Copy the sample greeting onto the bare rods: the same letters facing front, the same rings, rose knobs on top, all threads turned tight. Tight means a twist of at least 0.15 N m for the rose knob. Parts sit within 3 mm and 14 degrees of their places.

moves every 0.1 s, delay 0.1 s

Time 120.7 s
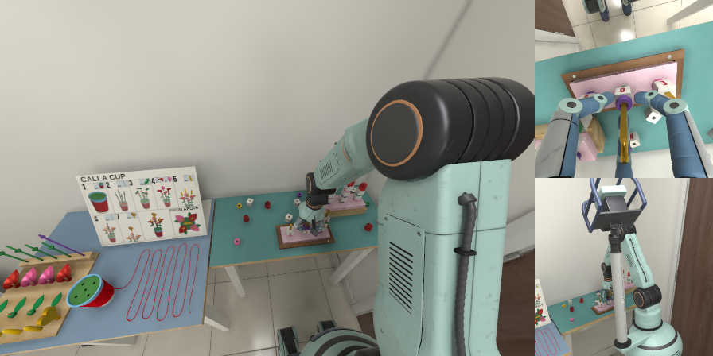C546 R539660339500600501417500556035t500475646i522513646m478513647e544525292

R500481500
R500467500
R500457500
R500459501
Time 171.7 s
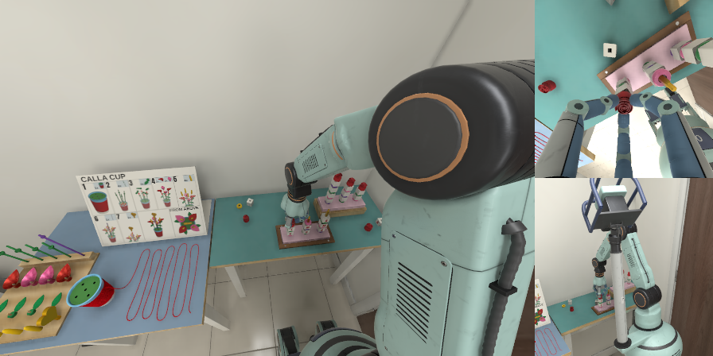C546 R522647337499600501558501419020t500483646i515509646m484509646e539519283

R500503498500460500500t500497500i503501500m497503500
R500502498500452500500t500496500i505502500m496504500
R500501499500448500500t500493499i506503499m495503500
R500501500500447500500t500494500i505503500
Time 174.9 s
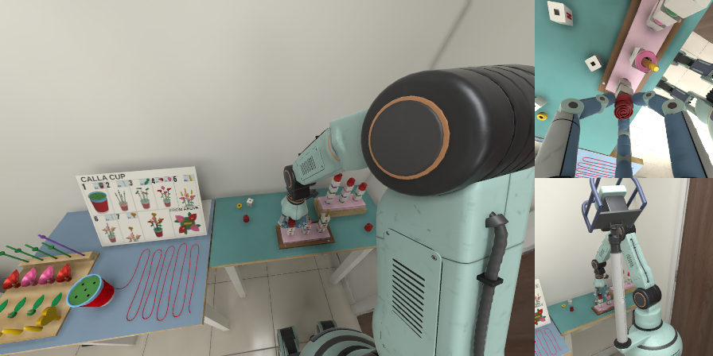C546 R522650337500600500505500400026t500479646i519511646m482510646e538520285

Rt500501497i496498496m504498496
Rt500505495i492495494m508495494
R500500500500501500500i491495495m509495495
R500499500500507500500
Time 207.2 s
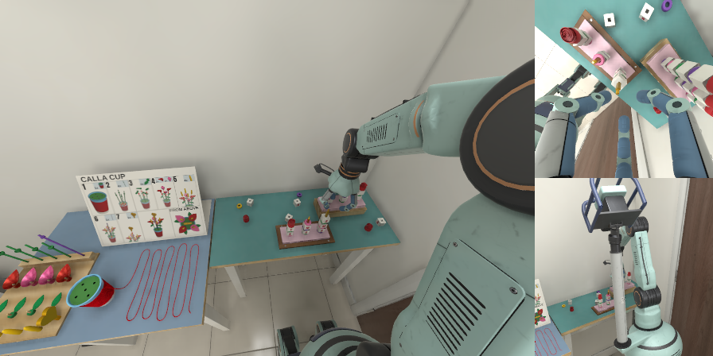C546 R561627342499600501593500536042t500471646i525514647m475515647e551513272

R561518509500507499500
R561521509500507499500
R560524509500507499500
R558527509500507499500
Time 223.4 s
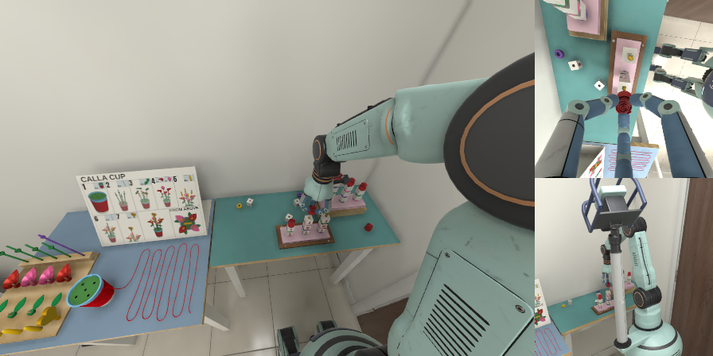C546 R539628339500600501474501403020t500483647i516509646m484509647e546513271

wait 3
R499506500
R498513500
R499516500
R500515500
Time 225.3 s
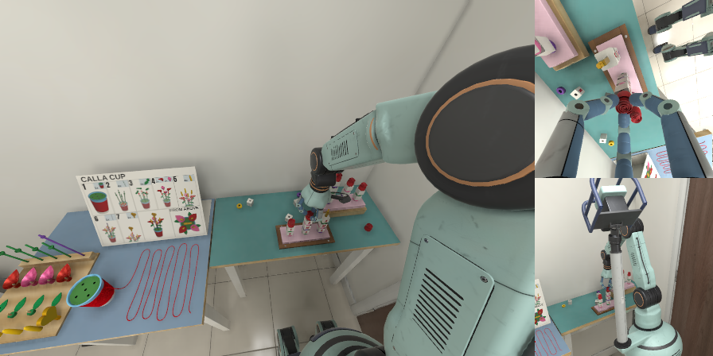C546 R538638339499600500429500430019t500483646i516508646m485509646e545515277

R500502500499556500500
R500502499499557500500
R501502499500557500500
R500502499500557500500
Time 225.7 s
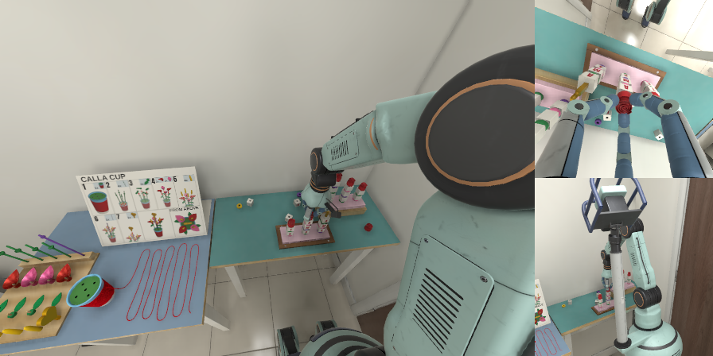C546 R538638339500600500401500516019t500483646i516509646m485509646e545515277

R500502499500556500500
R500502499499556500500
R500502499499557500500
R500502499500556500500
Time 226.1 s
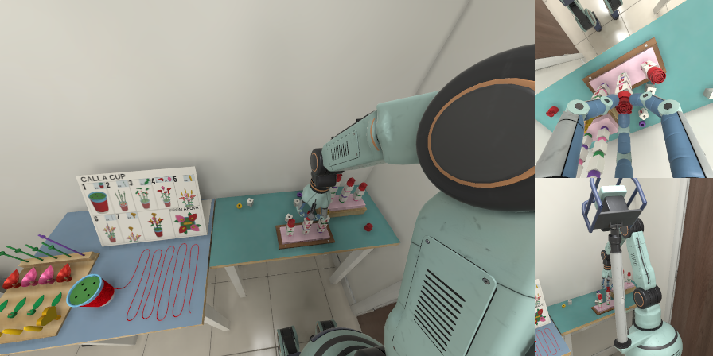C546 R538638339500600501438499578019t500483646i516509646m485509646e545515276

R500502499500556500500
R500502499499555500500
R500502499499556500500
R499502499500557500500
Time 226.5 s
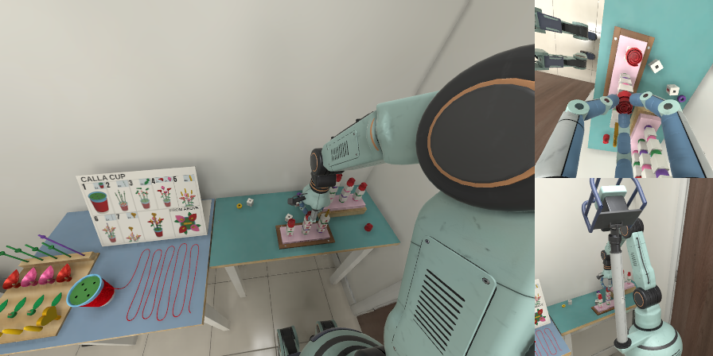C546 R538638338499600500526500597020t500484646i516509646m485510646e545515276

R499502499500556500500
R500502499500557500500
R500502500499556500500
R499502500499557500500
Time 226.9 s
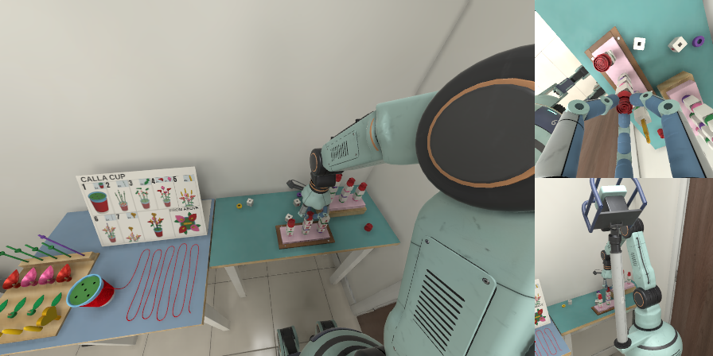C546 R538638338499600501589500545019t500484646i516509646m485510646e545515276

R499502500500557500500
R500502500500556500500
R500502500499556500500
R500502500499553500500
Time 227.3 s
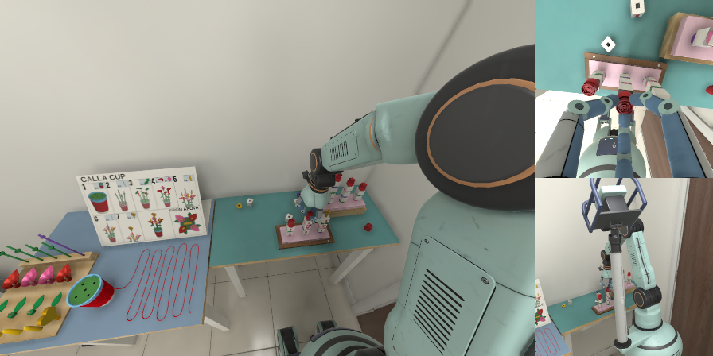C546 R538638339499600501597501474019t500484646i516509646m485510646e545515277

R500502500500549500500t500505498i492499498m504494498
R500502500500538500500
R500502500500525500500
R499502500499513499500
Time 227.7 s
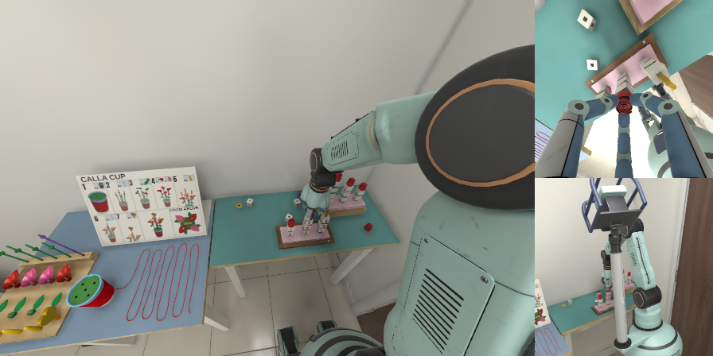C546 R538638339499600501548501412020t500484646i516509647m485509646e545515277

hold
R500502499500501500500
Ri493497497m506496497
hold
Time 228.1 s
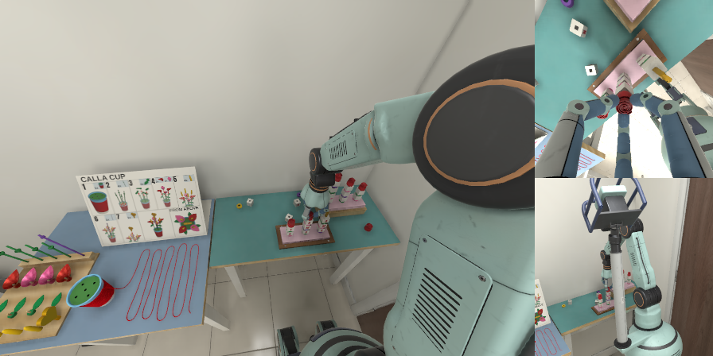C546 R538638339500600501538501407020t500484646i516510647m484509646e545515277

R499502500499499500500t500504498i495498498m504497498
R499502499499492500500t500501500i498499500m501499500
R499502498500484500500t500499500i501501500m499500500
R499502498500471500500t500497500i503501500m497502500
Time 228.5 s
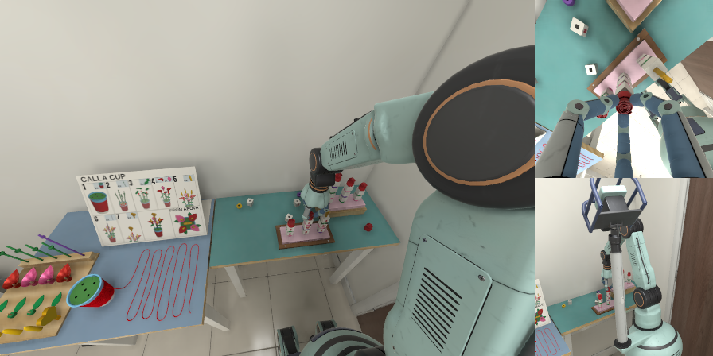C546 R538638339500600500542500409020t500483646i516510647m484509646e545516277

R499502498500459500500t500495500i504502500m495503500
R500501499500452500500t500492499i506503499m494504500
R500500500500448500500t500494500i506503499m496503500
R501501500500448500500i503501500
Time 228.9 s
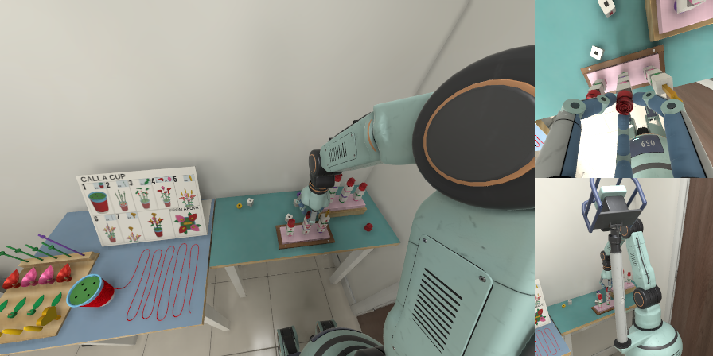C546 R538639338500600500578500438028t500479647i519512647m481510646e545516277

R501501499500447501500i501500500
R501501499499446501500i499499500
R501501500500446500500
R501501500500446500500
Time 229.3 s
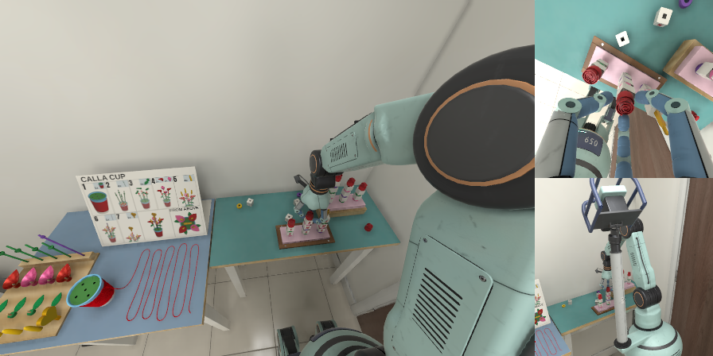C546 R538639338500600500598500522037t500474646i523513646m478513646e545516277

R500500500500447500500
R500501500500447500500
R501501501500447500500
R501501501500446500500
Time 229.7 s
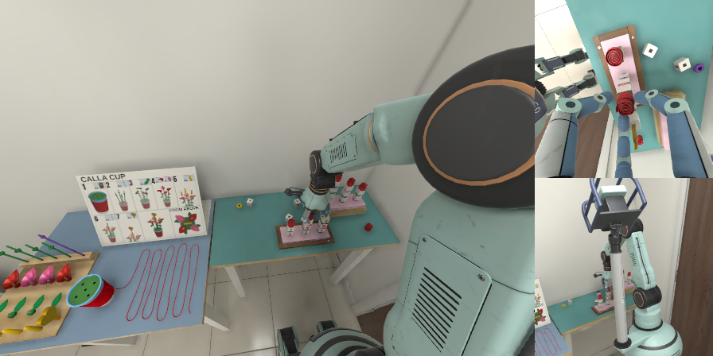C546 R538639338500600500553500585036t500474646i523513646m478513646e545516277

R500501501500446500500
R500501500499447500500
R500500501499448500500
R500501501500448501500
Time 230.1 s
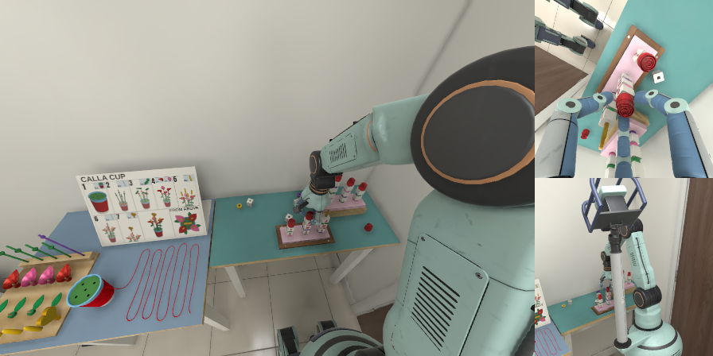C546 R538640338500600500475500597036t500474646i523513646m478513646e545516278

R500501500500448501500
R500501500500447500500
R500501501500447500500
R499501501500447500500
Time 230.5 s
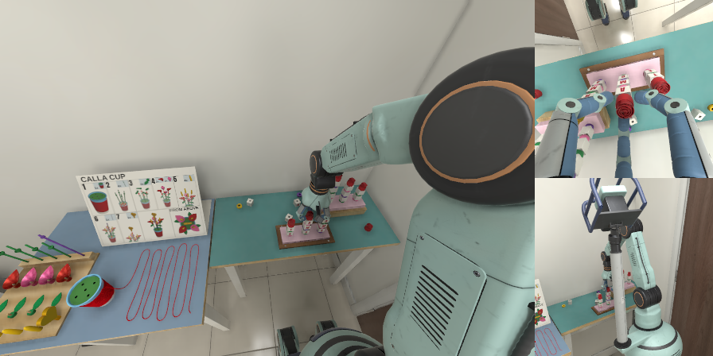C546 R538640339500600500413500550036t500474646i523513646m478513646e545516278

R499500501500448500500
R499500500500447500500
R499501500500447500500
R499501500500447500500
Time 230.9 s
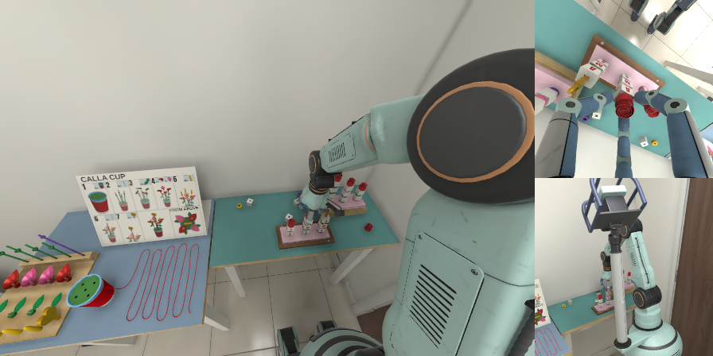C546 R538640339500600500404500473036t500474646i523513646m478513646e545516278

R499501500500448501500
R500501499500450501500
R500501499500455500500m501500500
R500500500500466500500t500504499i495497499m505497499
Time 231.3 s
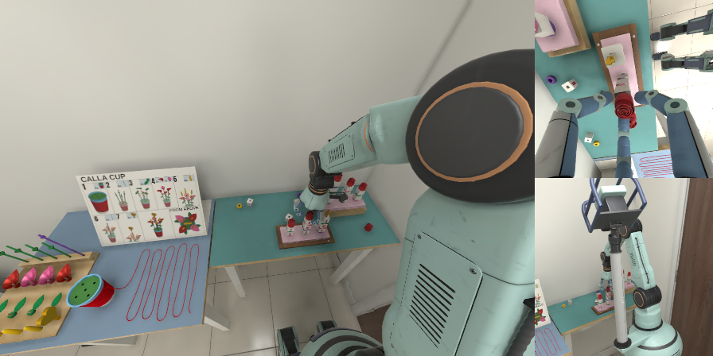C546 R538641339500600500451500413036t500474646i523513646m478513646e545516279

R500500500500477500500t500504500i496498500m504498500
R500500500500489500500t500511500i490495500m510494500
R500500500500497500500t500511501i491495501
Rt500501499i498499499m502499499
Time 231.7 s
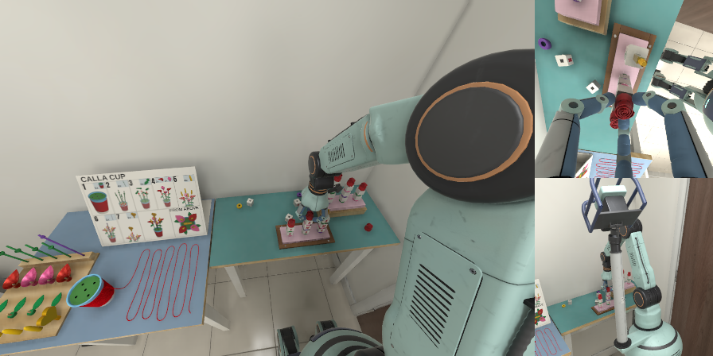C546 R538641339500600500486500401026t500479646i518511646m483510646e545516279

Rt500502497i494496495m505497496
Rt500506494i490493492m509495493
R500500500500501500500t500504497i494496496m505497497
R500500500500508500500m504498498
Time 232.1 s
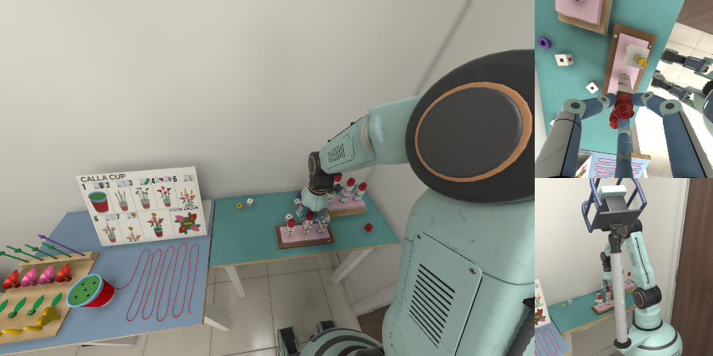C546 R538641339500600500487500401023t500480646i517510646m484509646e545516279

R500499500500517500500
R500499500500529500500
R500499501500540500500t500504499
R501499500500548500500
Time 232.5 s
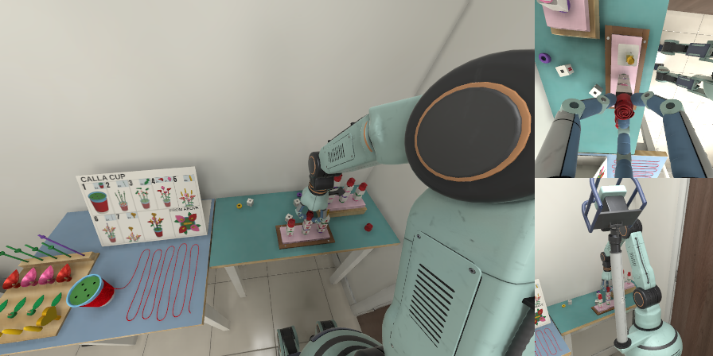C546 R538641339500600500462500407023t500479645i518510646m484509646e545517279

R501499500500551499500i493496497m505497498
R501500500500552499500t500506498i492496496m506496497
R500500500500553500500t500507497i491495495m507495496
R501499500500554500500
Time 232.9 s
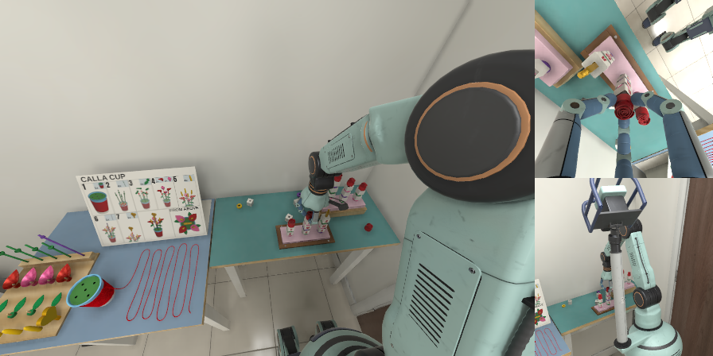C546 R538641339500600500410500457023t500480646i518510646m485509646e545517279

R501499499500553500500i491495496
R500499499500554500500m507496497
R500499499500553500500
R501500499500553500500
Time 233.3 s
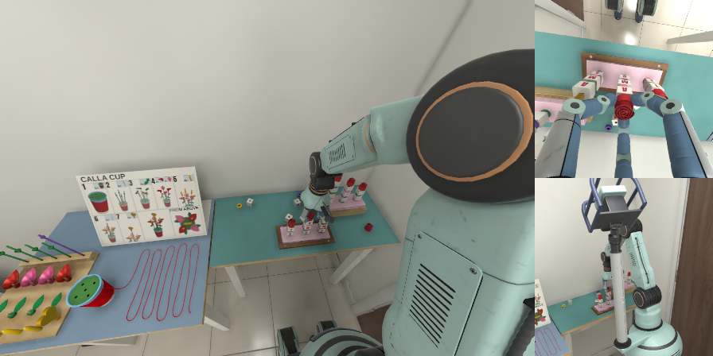C546 R538641339500600500407500536023t500480646i517510645m484509645e545516279

R501500499500553500500
R500499499500553500500
R500499499500553500500
R500500499500553500500
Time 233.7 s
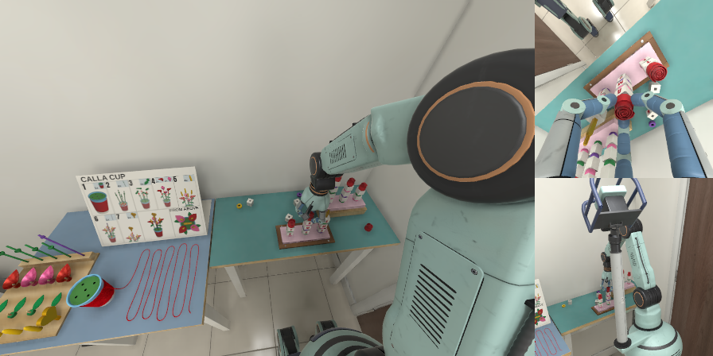C546 R538641338500600501461499592023t500480645i517510646m484509646e545516278

R499500499499554500500
R499499499499553500500
R499499499500553500500
R499500499500554499500
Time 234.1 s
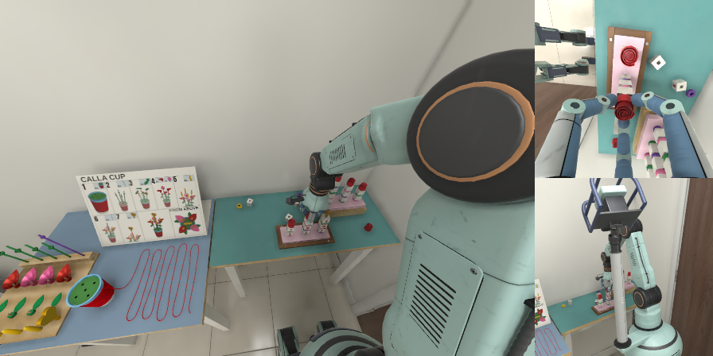C546 R538641338500600500538500592023t500480645i517510646m484509646e545516278

R499500500500554499500
R499500500500552500500
R498499500501553500500
R498499500500553500500
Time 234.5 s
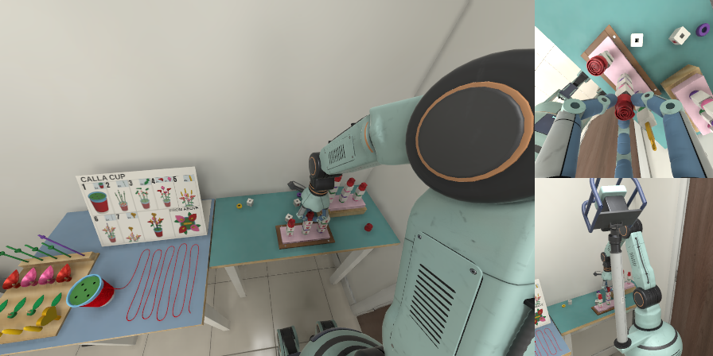C546 R538641338500600500593500537023t500481645i517510646m484509646e545516279

R499500500500553500500
R499500500500554500500
R499500500500553499500
R499499500500551499500
